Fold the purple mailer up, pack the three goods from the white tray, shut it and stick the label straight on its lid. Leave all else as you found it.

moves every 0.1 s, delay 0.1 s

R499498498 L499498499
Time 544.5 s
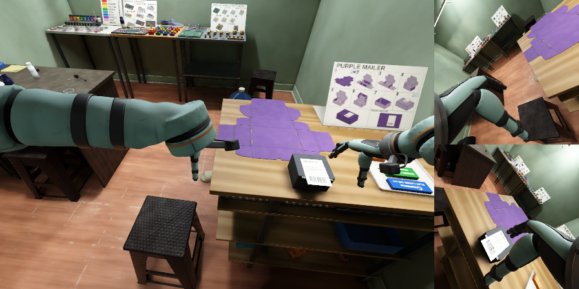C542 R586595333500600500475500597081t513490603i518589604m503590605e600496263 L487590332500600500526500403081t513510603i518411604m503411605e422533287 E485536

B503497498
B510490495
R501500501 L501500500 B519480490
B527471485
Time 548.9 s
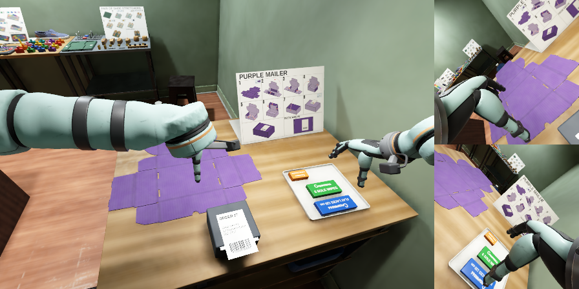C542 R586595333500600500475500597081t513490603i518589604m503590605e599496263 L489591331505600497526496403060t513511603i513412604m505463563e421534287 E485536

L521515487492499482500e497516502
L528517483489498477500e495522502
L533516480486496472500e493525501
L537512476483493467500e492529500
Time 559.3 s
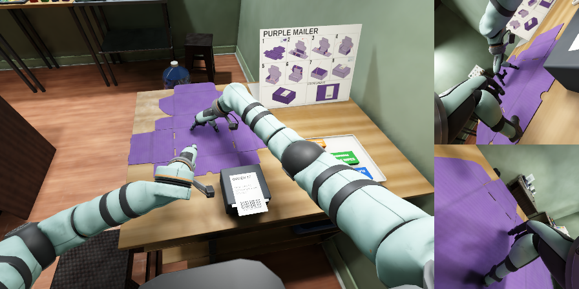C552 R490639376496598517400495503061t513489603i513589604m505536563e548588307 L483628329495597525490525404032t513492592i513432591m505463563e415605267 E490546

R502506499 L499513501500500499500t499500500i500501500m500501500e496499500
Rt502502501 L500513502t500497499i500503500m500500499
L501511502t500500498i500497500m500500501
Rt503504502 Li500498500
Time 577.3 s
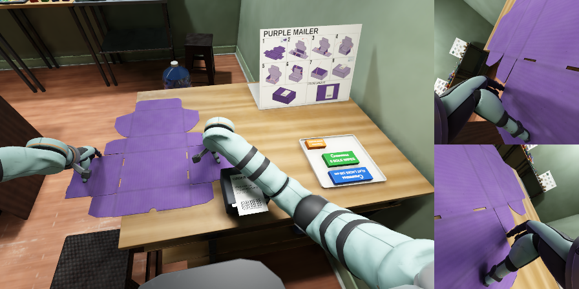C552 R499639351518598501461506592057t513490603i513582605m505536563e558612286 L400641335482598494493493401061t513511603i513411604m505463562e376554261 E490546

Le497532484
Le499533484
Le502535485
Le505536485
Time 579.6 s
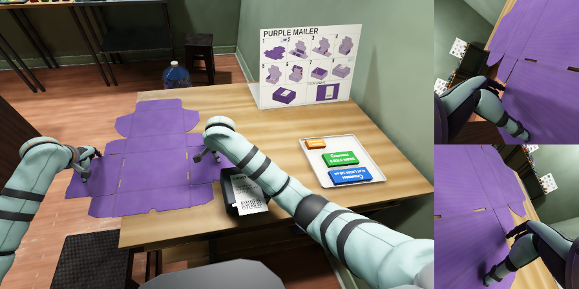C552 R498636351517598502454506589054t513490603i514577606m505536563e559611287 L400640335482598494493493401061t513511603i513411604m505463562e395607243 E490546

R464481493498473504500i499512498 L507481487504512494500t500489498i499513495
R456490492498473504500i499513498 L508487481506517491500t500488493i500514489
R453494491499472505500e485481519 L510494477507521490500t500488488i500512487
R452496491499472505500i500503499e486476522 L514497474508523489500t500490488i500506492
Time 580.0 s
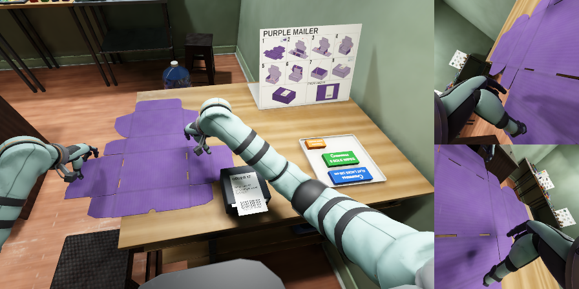C552 R484627349511599505422506562059t513490603i513586605m505536563e555606294 L403633331489599502477499403043t513500603i513425601m505463562e391606237 E490546

R454498492499473505500e482471523 L518497472509523488500t500496493i500503496
R455499492498473505500e477469521 L522497469512518488500t500497497i500499500
R458501493498474505500e469474512 L525499467516512487500t500497500i500504498m500500499
R468512495499481504500 L528500464517508487500t500500499i500501499m501500500e528521453
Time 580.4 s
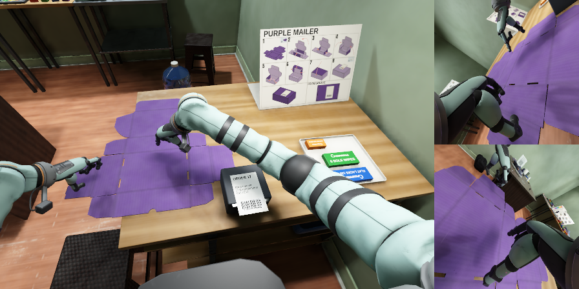C552 R463627345503600506403501525060t513490603i513587604m505536563e547593303 L411632319509598517449520416031t513491592i513431592m505463562e390607222 E490546

R480524496500489503500 L531500463517504487500t500498500i500503499
R492525497 L533500464517503487500t500491498i501508498m500500498
R499519499 L532501467516503488500t500499499i500499500m499500500
R501514499 L528509473513502491500t500501499
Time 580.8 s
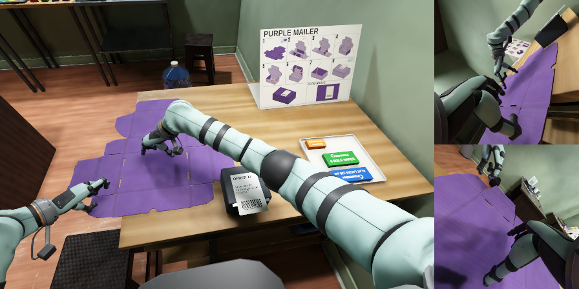C552 R453636344498600505400498506060t513490603i513587604m505536563e537591302 L425632305529587540449550430026t513488591i513435591m506463562e404615201 E490546

R501509499 L524517481509501494500m500500501
R501505499 L519522490
R501505500 L513523498e520507501
Ri500502499 L506514501
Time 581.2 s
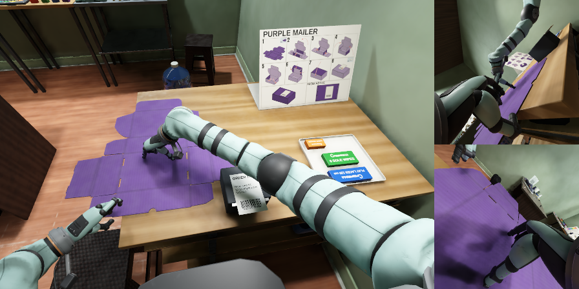C552 R452640345498600505400498506061t511488603i513587604m505536563e535592302 L435639297538577552454564439028t513488590i513432591m505463562e419619191 E490546

Rt502502501i500503499
R503505500 L501499500
Rt502503501i500504498
L501498500500500499500
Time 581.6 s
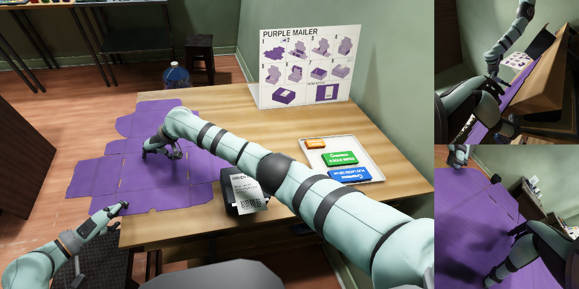C552 R452640345499600505400498506062t512488603i513588604m505536563e535592302 L436643297538577551453564439028t513489590i513432591m505463562e422620192 E490546

Rt502503501i500503499
Rt502504502 L500499503
L498499509
Ri500503499 L498498512
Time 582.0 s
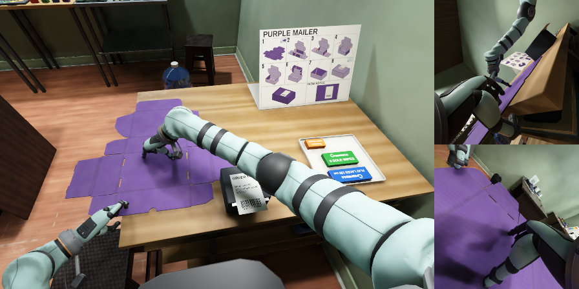C552 R452640345499600505400499506062t512488603i513589604m505536563e535592302 L436643298539577551454564439028t513489590i513432591m505463562e422620192 E490546

L498498512
Rt503505502 L498495510500501501500
L500491505
Ri501500500 L501486502498501501500
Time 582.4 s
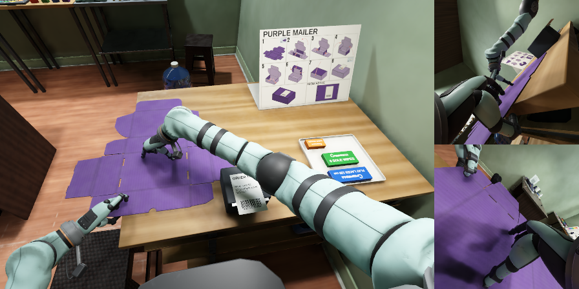C552 R452640345499600505400499506063t512488603i513591603m505536563e535592302 L435642303539577551453564439028t513489590i513432591m505463562e419621197 E490546

Ri500499500 L501482502497501502500
L502480505496500503500
Rt503506502i500499501 L505479508496500503500
L506479511496500503500
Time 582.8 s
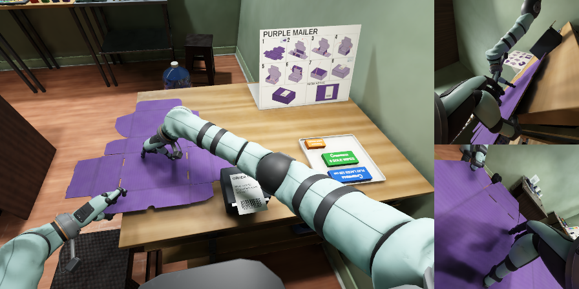C552 R452640345499600505400499506063t512488603i513591603m505536563e535592302 L435636304537580547451560437030t513490591i513432591m505463562e414620199 E490546

Rt503508503i500498501 L506481514496500504500e489500519
Rt504508503 L507484516495499504500i500501500
Rt505509503i501498501 L506488518494498505500t500493499i501506499m500500499
Rt505509503 L505491520494496505500t500488498i501511498m500500497
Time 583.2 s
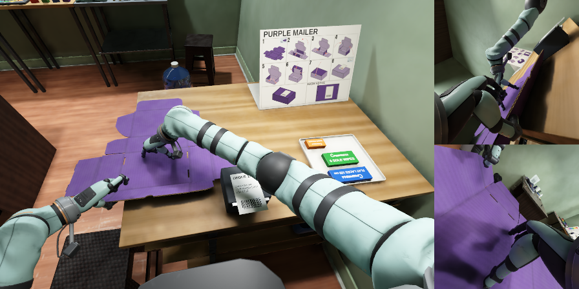C552 R452640345500600506400499506063t511487602i512590603m505536563e535592302 L437629309532585542449553432030t513491591i513432591m505463562e409619206 E490546

Rt505509503 L504494521493495505500t500482496i502515495
Rt505509503 L502496521492494505500i502511497m500500497
Rt505509503 L500499521492494505500t500486497i501507498m500500497
Ri501497501 L499502521493494505500t500494499i500501501
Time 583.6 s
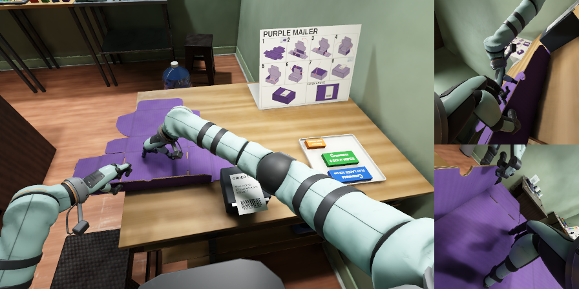C552 R452640345499600505400499506062t512488603i513590603m505536563e535592302 L438627317523591534450541424013t514480589i515446587m505463559e406619218 E490546

Rt506509503 L498506520492495505500t501504502i499493504m500500502
L498507517493495505500t500506502e504500523
L498507513494496504500t499507502i499494503m500500505e506501517
Rt506509503 L499506508496498502500t498505502
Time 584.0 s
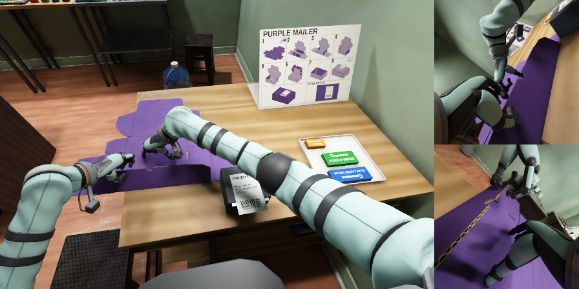C552 R452640345499600506400499506061t512489603i513589604m505536563e535592302 L436629325514596525454529416012t516478589i515443591m505463559e406619229 E490546

L499503504t498504502
Rt506509503i501497501 L500498497502501500500t498503501
L502492487505503498500t497502501
Rt507509503 L504490480508505495500t497504501i499497500
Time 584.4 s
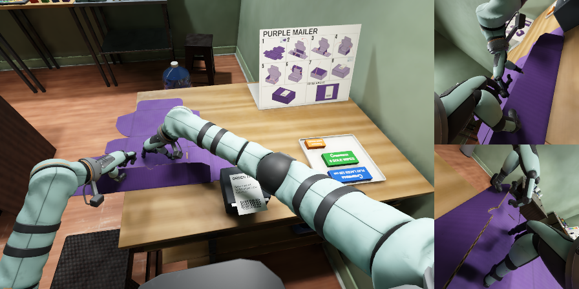C552 R452640345499600505400499505061t512489603i513589604m505536563e535592302 L436630327512597523455526414018t515483591i514441592m505463562e407619231 E490546

L504491478510507494500
L503494477509508494500t497506500i499494500
Ri501496501 L501498476509507494500t498505499
L500502476509507494500t498505499i499495500e504500468
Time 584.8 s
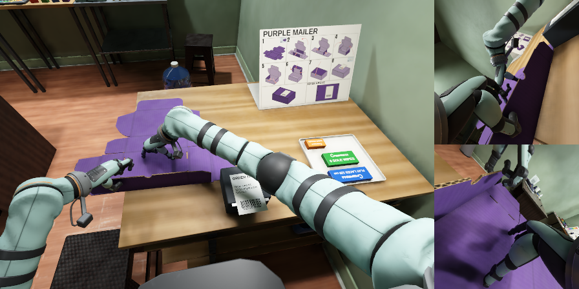C552 R452640345499600505400499505061t512489603i513589604m505536563e535592302 L437627318522592533450540423024t513487592i514438592m505463562e405619219 E490546

Rt507510502i500495501 L499505477509506494500t500502499
Ri500494501 L490505482506509495500t502499500
Ri500493502 L476501488503515497500
Ri500492502 L467501492501519498500
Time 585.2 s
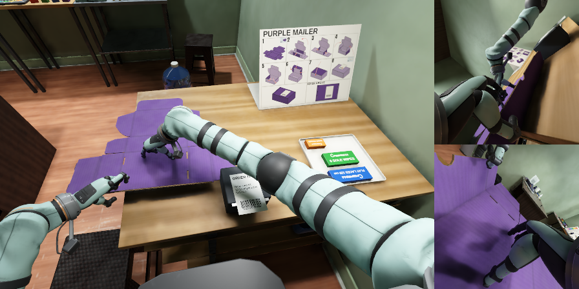C552 R452640345499600506400499505060t512489603i513587604m505536563e534592302 L436629309534585541446553435030t512491591i513433592m505463562e405617206 E490546

Ri500491503 L465505493500520499500
Rt507510503i500490502 L472502500500514499500
R501505498500500501500t507510503i500490502 L484494513500505501500
Ri500490502 L495490521499499502500
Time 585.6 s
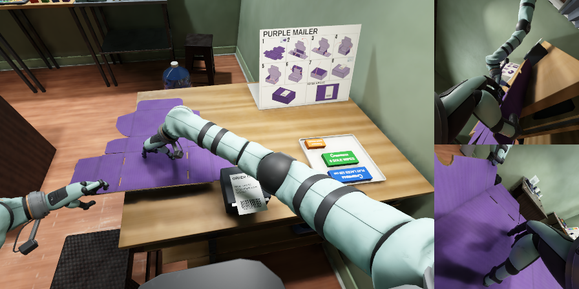C552 R452640345499600505400498505059t513489603i513585605m505536563e535592302 L422630306545583532432555451029t513489591i513433592m505463562e393610212 E490546

Ri501490502 L501490523498497502500
Ri501489502 L505491523498497503500t499500500
L508492522498497503500e501500521
Rt507511503 L512493520497495503500t498499499
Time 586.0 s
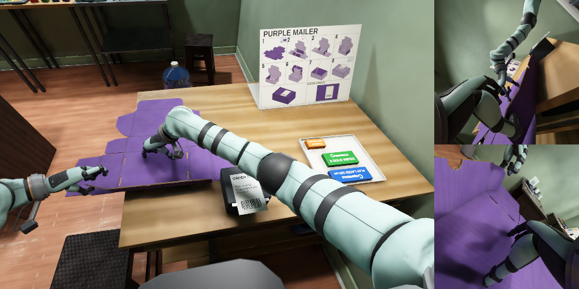C552 R452640345498600506400498504059t513489603i513584605m505536563e535592302 L421627316541586531431552449029t513490591i513433592m505463562e390608221 E490546

L516494517497493504500
L519494512497493505500
L522495507496493505500t500499499
Rt507512503 L523497503496492504500
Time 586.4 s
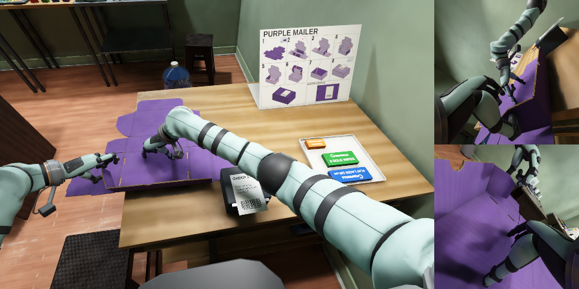C552 R452640345498600506400498504059t513489603i513584605m505536563e535592302 L427625323533589530434545440029t512489591i513433592m505463562e390608227 E490546

L523499500496492504500
L523501497496494504500
L523503493497495503500t501500500
L521504489498497501500
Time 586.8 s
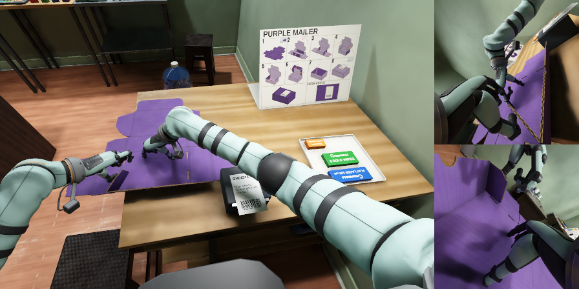C552 R452640345498600506400498504058t513489603i513584605m505536563e535592302 L436625324524593527438536430028t512488590i513433592m505463562e391608229 E490546

L518506486t502500500
L514507487500500500500
L509505490t502501500e508507491
Ri502490502 L505503494
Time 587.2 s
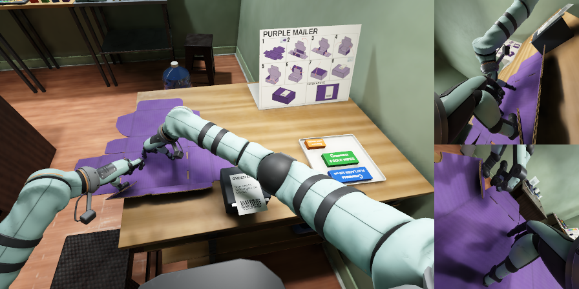C552 R452640345498600506400498504058t513489603i513584605m505536563e535592302 L444628318522594526440535428028t513488590i513433592m505463562e395612225 E490546

hold
L501499499
hold
Rt506512503i501490502 L497496503
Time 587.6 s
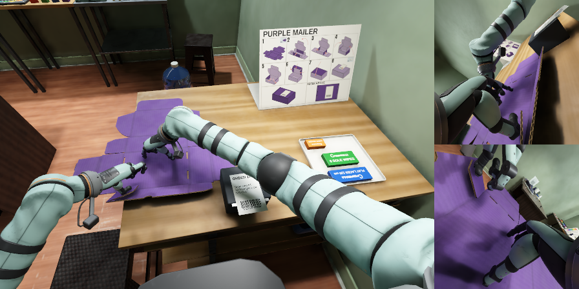C552 R452640345498600506400498505058t513489603i513584605m505536563e535592302 L445629317522594526440535428028t513489590i513433592m505463562e396613224 E490546

L490492510
L484489512
L481488509501502499500t500501500
L479491504503504498500t499500500
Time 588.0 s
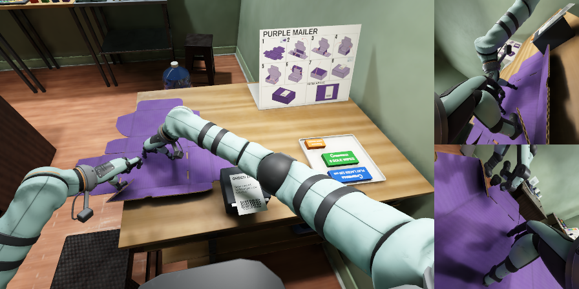C552 R452640345498600506400498505058t513489603i513583605m505536563e535592302 L441626320523594526440535428028t514489590i513433592m505463562e393610227 E490546

L476493500504506497500e491493495
L476496495505508496500
L477499490505508495500
Rt506511503 L481490491503506496500
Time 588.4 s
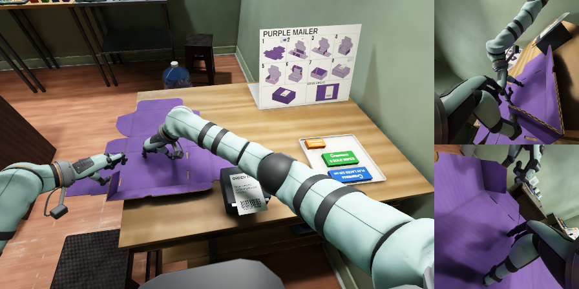C552 R452640345498600506400498505058t513489603i513583605m505536563e535592302 L431623320529591529435541436028t513489590i513433592m505463562e389606225 E490546

L486470498501503498500
Rt506510503 L487470512500500499500
L484490528499497498500
R501506499t506510502 L481506537499496497500
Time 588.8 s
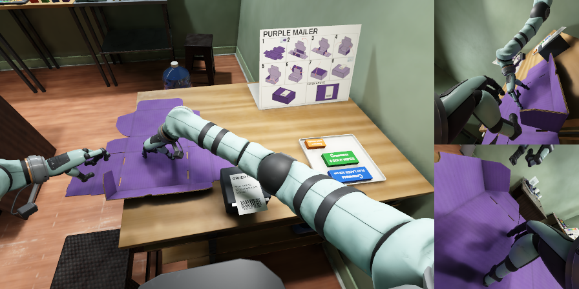C552 R452640345498600506400498505058t513489603i513583605m505536563e535592302 L423614321535589530434546441028t513489590i513433592m505463562e384601225 E490546

L481514540499496497500
L481517540499495497500
L481517540499495497500
Rt505510503 L481519540499495498500
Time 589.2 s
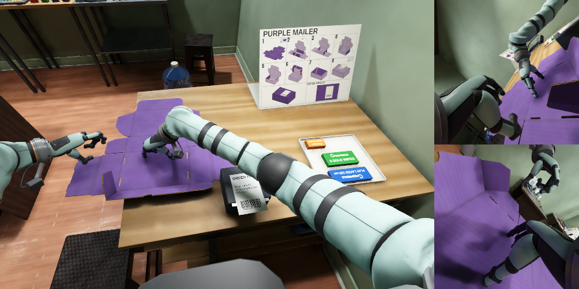C552 R452640345498600506400497505058t513489603i513583605m505536563e535592302 L415619338538587530440548436028t513489590i513433592m505463562e387601240 E490546

Rt505509502 L481520539499495498500
Rt505508502 L484526533499496498500
Rt504507501 L489535525499497499500
L495531514
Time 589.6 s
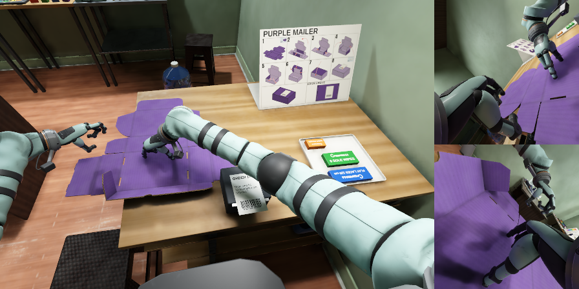C552 R452640345497600506400497505058t513489603i513583605m505536563e535592301 L406629354541586531446550432028t513489590i513433592m505463562e395599257 E490546

L500515505500498501500
Rt504506501
hold
hold
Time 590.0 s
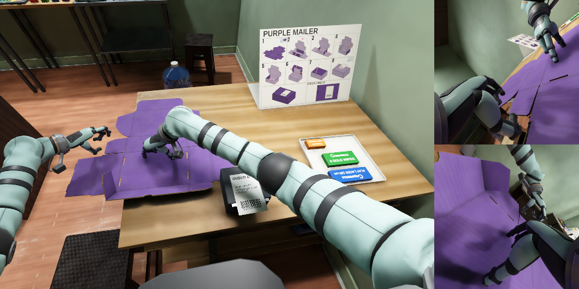C552 R452640345498600506400498505058t513489603i513583605m505536563e535592301 L405637358540586532448550431028t513489590i513433592m505463562e399598264 E490546

Rt503504500
hold
L500500501
Rt504505501
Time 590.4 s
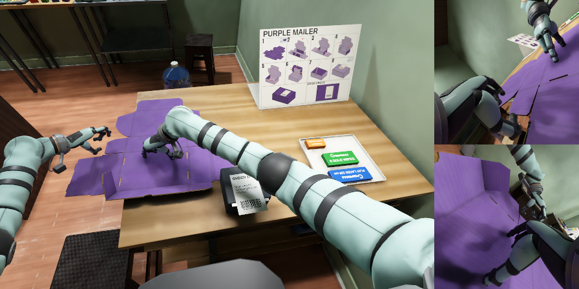C552 R452640345498600506400498505058t513489602i513583605m505536563e535592301 L405638358540586532448550431028t513489590i513433592m505463562e399598264 E490546

L501499500
Rt503505501i500491501
hold
hold
hold
Rt503505501
hold
Rt502505501i501491502
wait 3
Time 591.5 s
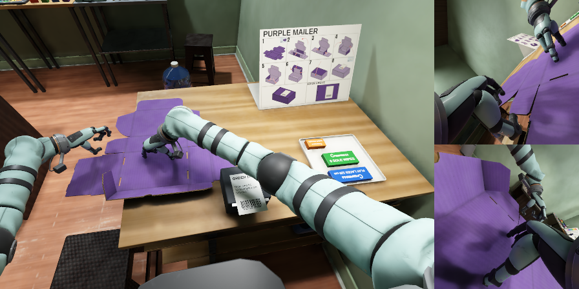C552 R452640345498600506400498505057t513489602i513582606m505536563e535592302 L405638358540586532448550431028t513489590i513433592m505463562e399598264 E490546

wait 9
Rt503505500
Ri501492501
hold
hold
Rt503504501
Rt503504501
hold
hold
hold
Ri502492502
hold
hold
Rt503504501
Ri501492501
hold
hold
hold
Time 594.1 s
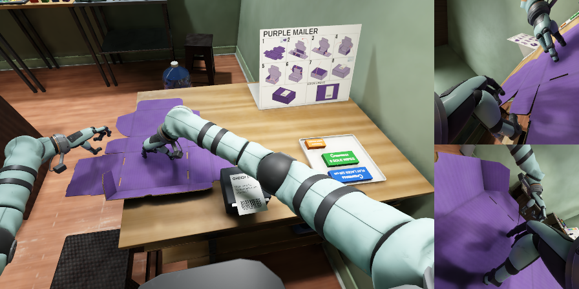C552 R452639345498600506400498505056t514490602i513582605m505536563e535592302 L405638358540586532448550431028t513489590i513433592m505463562e399598264 E490546

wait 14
L501511501500501500500
L503521503
Ri500492502 L513514504500501500500
L521503503
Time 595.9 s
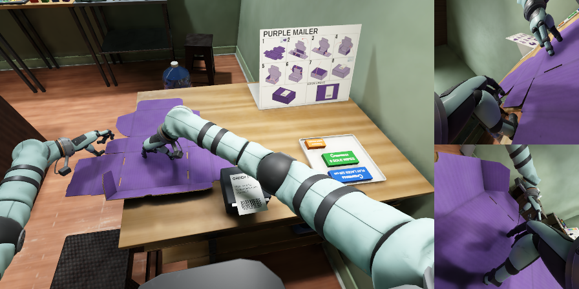C552 R452639345498600506400498505056t514490602i513582605m505536563e535592302 L406644359541586532448550431028t513489590i513433592m505463562e402596268 E490546

L515494502
L506489500499500501500
Ri501493501 L503485500498499503500
L504483501497499504500
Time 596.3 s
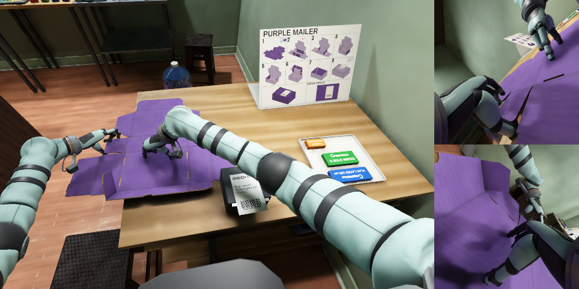C552 R452639345498600506400498505056t514491602i513582606m505536563e535592302 L411641360539587531447549431028t513489590i513433592m505463562e403599266 E490546

Ri501494501 L507483501496499504500
Ri501495501 L509482502496498505500
L512484502497498505500
L513486502497499505500
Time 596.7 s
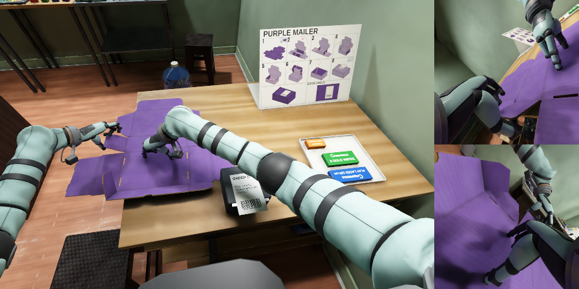C552 R452639345498600506400498505056t514491602i513582606m505536563e535592302 L414634361532591527445541427029t513489591i513433592m505463562e399599263 E490546

L517487502496499503500
Ri501495501 L520487503496499502500t501500500
L522490503497500501500
Ri501496500 L523494504497500501500
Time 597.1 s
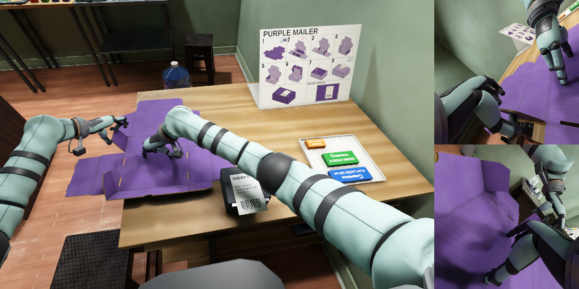C552 R452639345498600506400498505056t514491602i513582606m505536563e535592302 L421629362527594522444534424029t513489591i513433592m505463562e398597263 E490546

L524500504496500501500
L524504503496500501500
L523507503
Ri501494501 L521511502499500501500
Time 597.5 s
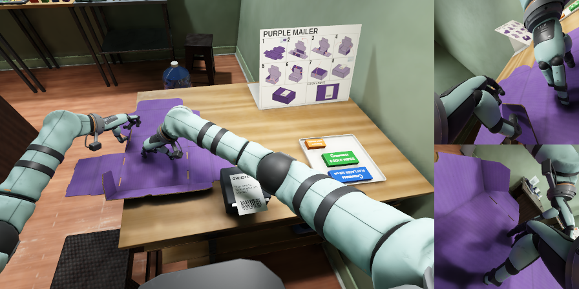C552 R452640345498600506400498505056t514491602i513583605m505536563e535592302 L431630363526595517444529423029t513489591i513433592m505463562e400597266 E490546

Ri501493502 L517515502
L515518502500500501500
Ri501492502 L510515501t500499500
Ri501491502 L505510500
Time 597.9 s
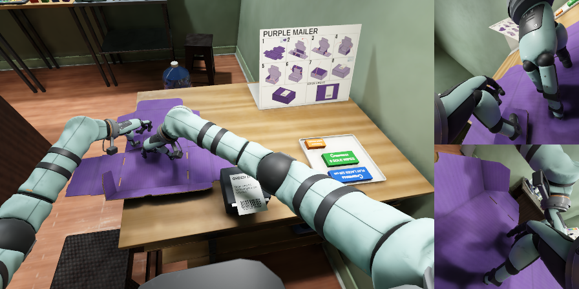C552 R452639345498600506400498505056t514491602i513582605m505536563e535592302 L438637364525596516443528422029t513489591i513433592m505463562e405599268 E490546

hold
hold
hold
Ri501492501 L500500500
L495491499t500501500
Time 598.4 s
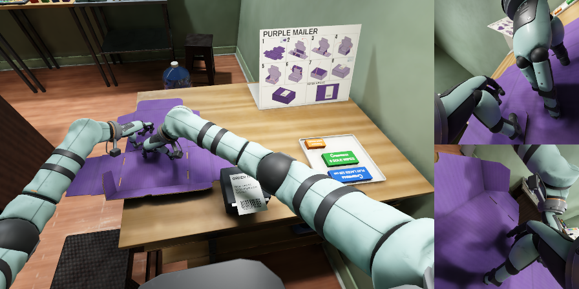C552 R452640345498600506400498505056t514491602i513582606m505536563e535592302 L439639364524596516443528422028t513488590i513433592m505463562e406600268 E490546

Ri501493501 L490481499
L484478498t500501500
L479481497
Ri501492501 L476486496502500501500
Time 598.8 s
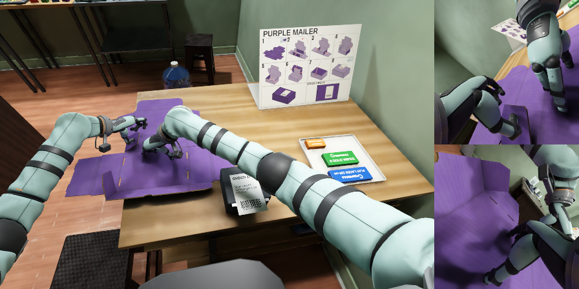C552 R452639345498600506400498505056t514491602i513582605m505536563e535592302 L433631363524596517443528422028t513489590i513433592m505463562e402598267 E490546

L475491496503500501500
L474497496504500500500
L475499496504500500500t500502500i500497500
Ri500492502 L481483497t500507506i500493506
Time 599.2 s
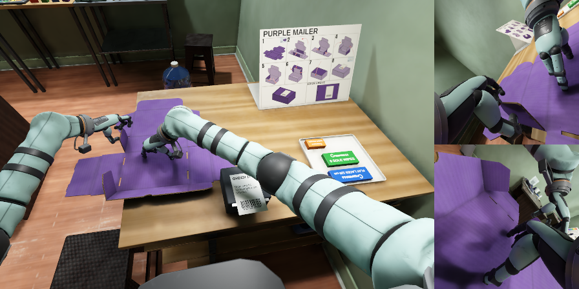C552 R452639345498600506400498505056t514491602i513582605m505536563e535592302 L422629362524595521443531424029t513489591i513433592m505463562e398596264 E490546

L488464496
L497460493i500494505
L505467491t500503503
L506481494i500499501
